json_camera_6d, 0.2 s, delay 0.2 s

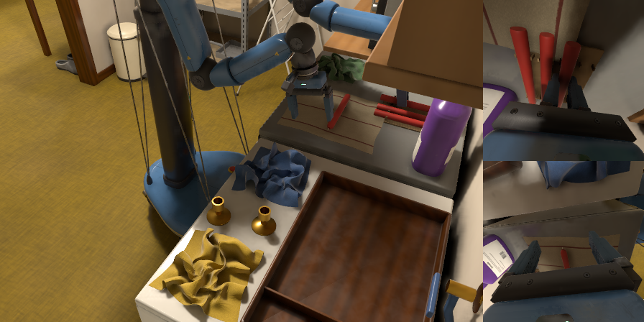R 200 -132 1139, 23 80 56, -86 -11 50, 94. L 519 -195 1293, 23 80 56, 47 -59 65, 20. Base. Camera 1610, 0 -74 -67
{"right": {"position": [0.200, -0.132, 1.139], "rotation": [-0.462, 0.596, -0.657, -0.857, -0.109, 0.504], "gripper": 0.094}, "left": {"position": [0.519, -0.195, 1.293], "rotation": [-0.854, -0.109, 0.509, 0.467, -0.595, 0.655], "gripper": 0.020}, "base": [0.000, 0.000, 0.000]}

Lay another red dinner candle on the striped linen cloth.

{"right": {"position": [0.200, -0.132, 1.139], "rotation": [-0.462, 0.596, -0.657, -0.857, -0.109, 0.504], "gripper": 0.094}, "left": {"position": [0.489, -0.218, 1.281], "rotation": [-0.794, -0.175, 0.582, 0.569, -0.553, 0.609], "gripper": 0.017}, "base": [0.000, 0.000, 0.000]}
